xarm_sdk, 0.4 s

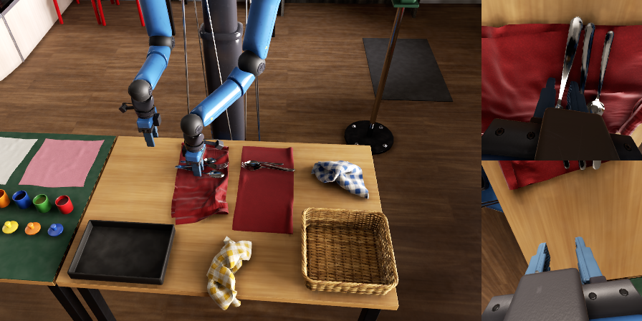R 339 -215 90, 1 0 -100, 100 0 1, 41. L 419 -33 16, 0 0 -100, -99 10 0, 21. Base. Camera 1457 268 1156, -69 -9 -72, -10 99 -3
right.set_servo_cartesian([338.9, -215.1, 89.7, 179.7, -0.1, 90.0])
right.set_gripper_position(368)
left.set_servo_cartesian([418.6, -32.9, 16.0, 179.8, -0.3, -96.0])
left.set_gripper_position(190)
base.move(0.0, 0.0, 0.0)

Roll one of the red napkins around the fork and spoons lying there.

right.set_servo_cartesian([339.0, -215.0, 89.7, 179.7, -0.1, 90.0])
left.set_servo_cartesian([418.7, -33.0, 15.9, 179.9, -0.3, -96.0])
left.set_gripper_position(99)
base.move(-0.1, -0.1, 0.0)
